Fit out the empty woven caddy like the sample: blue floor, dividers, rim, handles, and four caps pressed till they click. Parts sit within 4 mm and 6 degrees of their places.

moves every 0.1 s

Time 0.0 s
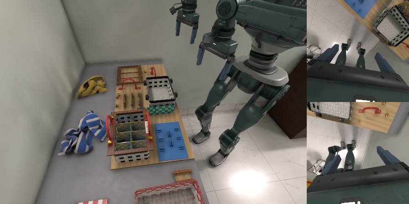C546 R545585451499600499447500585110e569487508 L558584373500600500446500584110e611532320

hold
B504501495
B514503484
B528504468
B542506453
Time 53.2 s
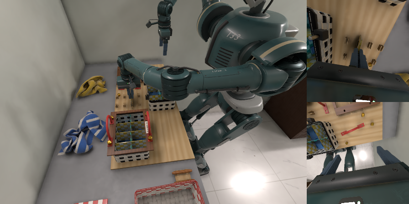C546 R517606463499600499486500599110e562508506 L472641394500600499401499486002e520571338

hold
hold
L500493500
L500479500
L502464501500503500500
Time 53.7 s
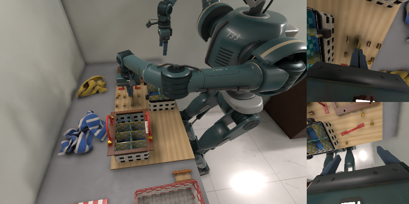C546 R517606463499600499486500599110e562508506 L472635394499600499401499486002e520569337

L505453502500506500500
L508452503500511500500
L512459503500516499500
L514469503500518499500
L514478504500519500500
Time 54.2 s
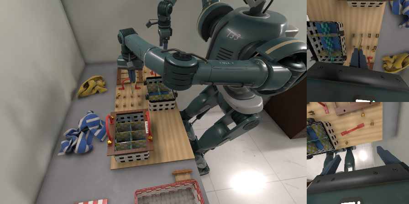C546 R517606463499600499486500599110e562508506 L477615395500600500400500508002e520557334

L514485505500519500500
L514489504500519499500
L514492504500519499500e502492498
L514494505500519500500
L514496505500519500500
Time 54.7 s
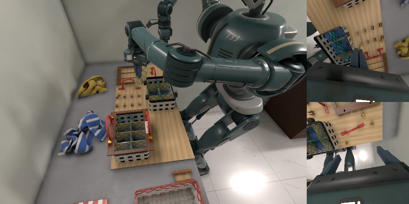C546 R517606463499600499486500599110e562509506 L485609398499600500409500542002e521553333

L514497504500519500500
L514499504500519499500
L514500504500519499500
L515502505500519499500
L514503504500519500500
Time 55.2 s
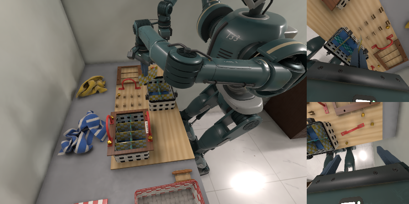C546 R517606463499600499486500599110e562509506 L493608401500600500433500574002e521554332

L514503504500519500500
L514504504500519500500
L514506504500519500500
L514507504500519500500
L514508504500519500500
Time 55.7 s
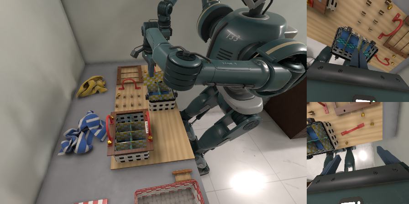C546 R517606463499600499486500599110e562509506 L500611403500600500463500593002e521555331

L514510504500519499500
L513513504500517499500
L510514503500514500500
L507512502500509500500
hold
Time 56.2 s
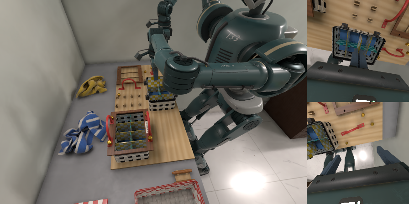C546 R517606463499600499486500599110e562509506 L506617405500600499486501599002e520559332

hold
hold
L500501500501500500500
L500504501
L501508500
L500512500
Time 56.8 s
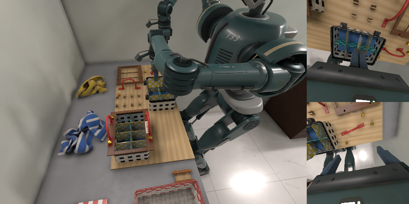C546 R517606463499600499486500599110e562509506 L506619405500600500487500599002e520560332

L500515500
L500516500
L500517500
L500518500
L500518500
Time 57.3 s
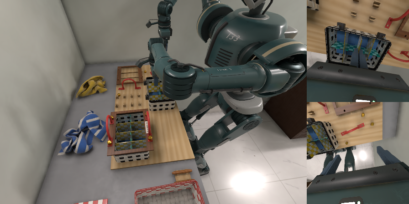C546 R517606463499600499486500599110e562509506 L506628405500600500487500599002e520565332

L500517500
L500517500
L500517500
L500515500
L501514500
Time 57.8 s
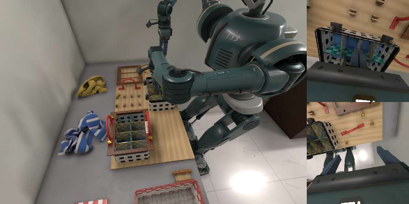C546 R517606463499600499486500599110e562509506 L506637405500600500487500599002e520569332

L500508500
hold
L500501500500501500500
hold
L500501500500500500512
hold
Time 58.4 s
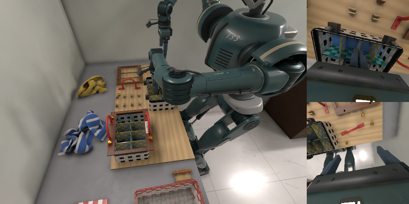C546 R517606463499600499486500599110e562509506 L506639405500600500487500599003e520570333

hold
hold
L500498500
L500488500
L501476500
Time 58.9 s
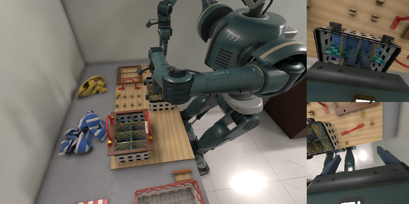C546 R517606463499600499486500599110e562509506 L506636405500600500487500599014e520569333

L506463498
L512456496
L516454495
L517455495
L515462496
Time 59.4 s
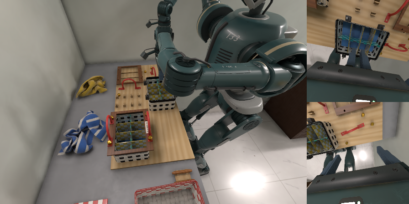C546 R517606463499600499486500599110e562509506 L513613403499600500487499599014e521558329

L511470497
L506484498
hold
L500500500
hold
hold
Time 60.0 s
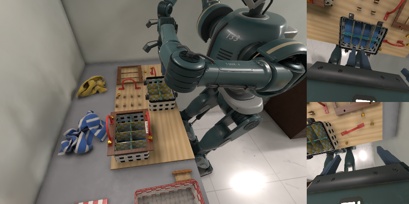C546 R517606463499600499486500599110e562509506 L515607402500600500487500599014e522553328

B498501505
B496504515
B493507526
B490510536
B486512545
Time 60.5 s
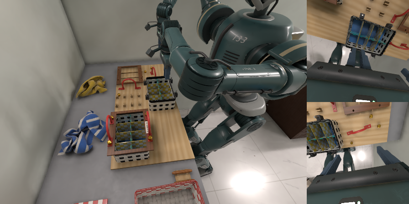C546 R516606453499600499477500597110e558509501 L519607393500600500479500598014e530553321

B484514554
B481516561
B479518568
B478519573
B477520577
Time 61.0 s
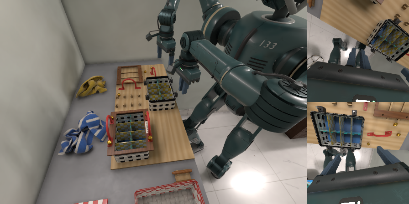C546 R518606424499600499454500589110e548509482 L536607366500600500456500590014e563554300

B476520580
B475521582
B475520581
B476520579
B478519575
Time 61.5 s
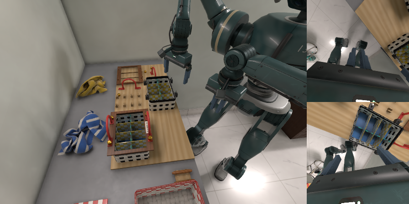C546 R529606394500600499432500574110e542509455 L562607343500600500433500574014e609554285

B479519572
B480517565
B482515559
B485513550
B488511542
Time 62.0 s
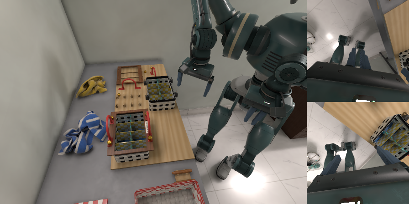C546 R546606369500600499416500555110e543509433 L590607328500600500417500556014e648554284

B491508532
B494506522
B497503511
hold
hold
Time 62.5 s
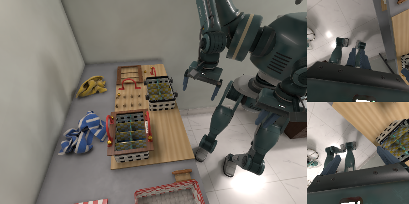C546 R550606364500600499413500550110e544509426 L597607326500600500414500551014e660554285

hold
hold
R499501502500500500460
R490505514500498500460e491515521
R481509527500495500460e490525537
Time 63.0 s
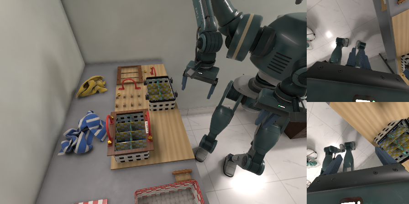C546 R547608368500600499412500548096e542511430 L597607325500600500414500551014e660553285

R476513536500493500460
R473515541500492500460
R472515543500492500460e516509536
R471514544501492500463e519502528
R470513545501492501500e519500522
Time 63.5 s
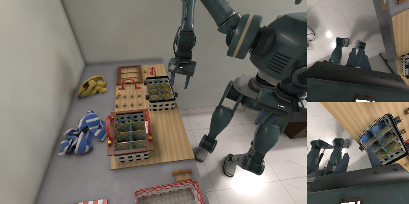C546 R532615390501600499406501535051e546520450 L597607326500600500414500551014e660554285

R469513545501492501500e518501519
R469513545501492500500e515501517
R470513544500492500500e511504514
R469513545500492501500
R470513545501492501500
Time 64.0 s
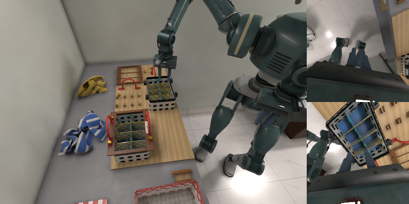C546 R517622411501600499402501522036e553522460 L597607326500600500414500551014e660553285

R470513544501492500500
R470514543500492500500
R470515544500492501500
R470515544501492501500
R471514543501492500500
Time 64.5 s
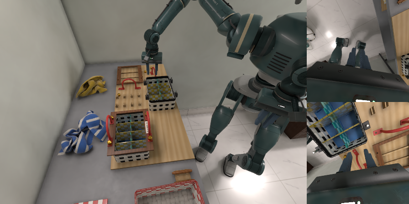C546 R499631436500600499400500506036e552529465 L597607326500600500414500551014e660553285

R471515542501492500500
R471517542500492501500
R472518542500492501500
R472520541500492500500
R474523538501493500500
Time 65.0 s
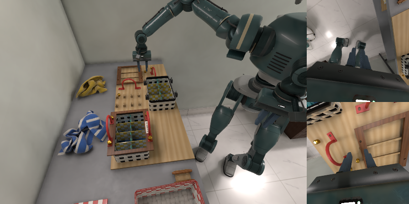C546 R484640458501600499400501491036e547542467 L597607326500600500414500551014e660553285

R481523528501494501500
R488520518
R494512508
R498504502500499500500
hold
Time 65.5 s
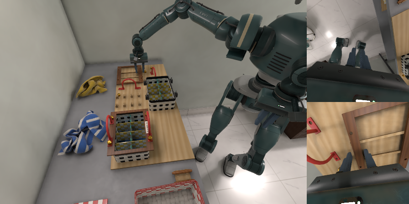C546 R479647465500600500401500486036e542550466 L597607326500600500414500551014e660553285

hold
R500504501
R500508501500500501500
R500511500
R500511500
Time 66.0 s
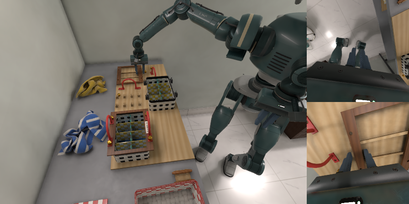C546 R480651465500600500401500486036e541551465 L597607326500600500414500551014e660553285

R499507500
R500503500
hold
hold
R500499500500500500464
hold
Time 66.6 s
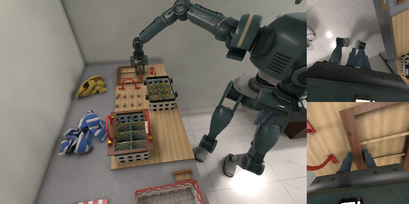C546 R479652465499600500401499486032e540552465 L597607326500600500414500551014e660553285

R500500500
hold
R500498500
R500487500
R502474498
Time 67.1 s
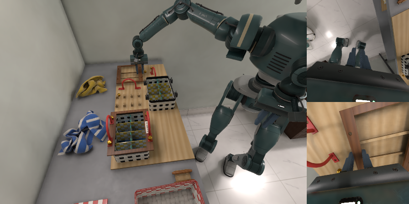C546 R479648465500600500401500486025e541551465 L597607326500600500414500551014e660553285

R506462492
R511456485e518470505
R518458476
R523464468
R526471463
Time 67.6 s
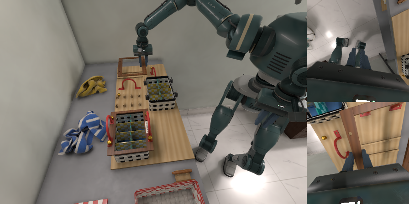C546 R488627453499600500401499486025e551536468 L597607326500600500414500551014e660553285

R528477461
R530483459500501499500
R531487457
R531491456
R532494456
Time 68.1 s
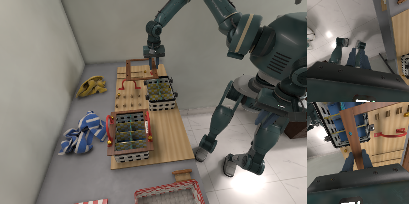C546 R503620434500600501401500487025e558525466 L597607326500600500414500551014e660553285

R532497457
R532500457e496489489
R531505457
R528509460
R521512471
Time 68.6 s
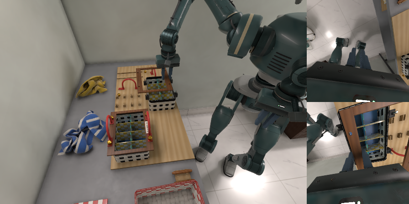C546 R520621411500600501401500487025e555521460 L597607326500600500414500551014e660553285

R513513482
R506508492
R502503497
hold
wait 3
R499500501
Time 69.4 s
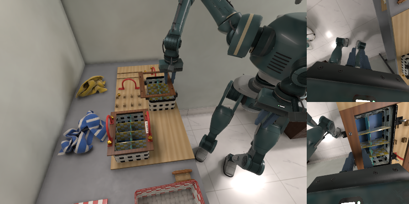C546 R524625406500600500401500487025e551522458 L597607326500600500414500551014e660553285

hold
hold
hold
R506500501
R512500502500500501500
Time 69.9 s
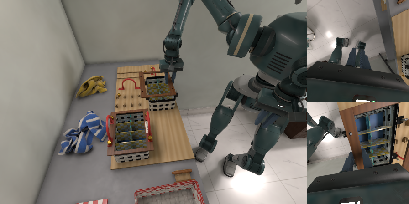C546 R525625407500600500401500487025e551522458 L597607326500600500414500551014e660553285

R514500503
R513501503
R508506502
R504511501
R501513500
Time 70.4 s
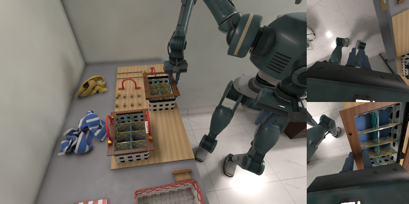C546 R530628408500600500401500487025e552521458 L597607326500600500414500551014e660553285

R500512500
R499511500
R499510500
R500506500
hold
